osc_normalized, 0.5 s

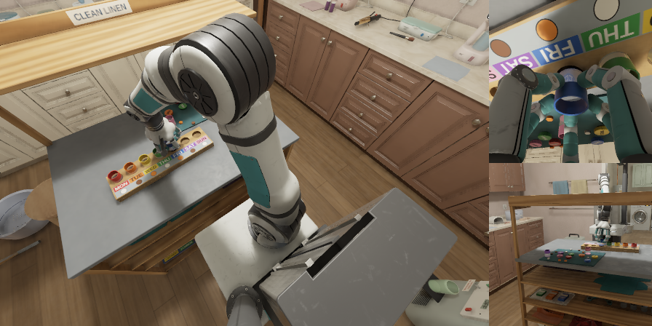R 564 130 72, 23 -8 -97, 92 34 19, 34, tips 0 -25 146, 25 -8 146, 15 20 146, -15 21 146, -22 -8 146. Base. Camera -3 148 676, 43 -30 -85, -58 -82 0

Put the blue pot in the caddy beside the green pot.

[-0.002, -0.005, -0.057, 0.000, 0.000, 0.000, 0.75, 0.000, 0.000, 0.000, 0.000, 0.000, 0.000, 0.004, 0.005, 0.009, 0.000, 0.000, 0.000, 0.000, 0.000, 0.000, 0.000, 0.000, 0.000]
